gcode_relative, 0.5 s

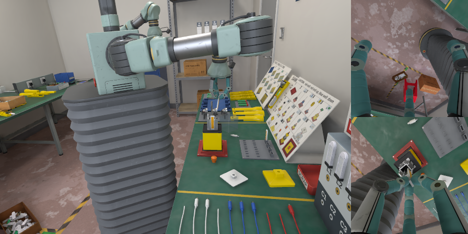R 411 -123 265, 2 13 -99, -14 -98 -13, 2, tips 0 -8 146, 10 6 147, -7 3 145. L 304 451 432, 0 0 -100, 50 -87 0, 142, tips 0 82 147, 71 -41 147, -71 -41 147. Base. Camera -35 -911 532, 28 89 -37, 94 -33 -8

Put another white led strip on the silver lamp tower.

T1 G91 G1 X-1.8 Y1.0 Z-25.0 A0.0 B-0.8 C4.7 S0.0
